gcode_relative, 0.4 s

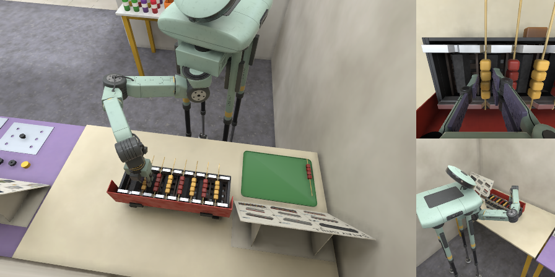R 693 -20 133, 0 0 -100, -28 96 0, 26. Base. Camera 926 350 985, -52 -21 -83, -41 91 2

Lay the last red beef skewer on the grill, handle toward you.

G91 G1 X-4.3 Y6.6 Z45.0
